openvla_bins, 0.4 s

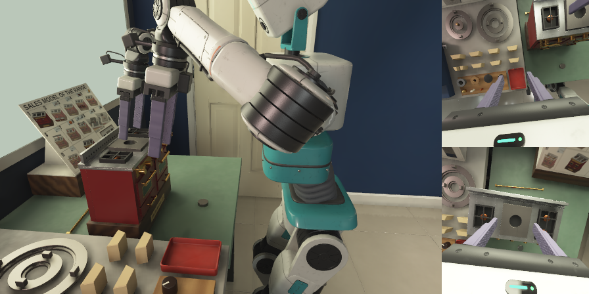R -275 -54 885, -20 90 39, 11 -38 92, 97. L -128 -6 614, -19 90 40, 11 -38 92, 63. Base. Camera 592, -1 -92 -38

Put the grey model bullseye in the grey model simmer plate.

129 122 126 128 128 128 194 128 128 128 128 128 128 125 128 128 128
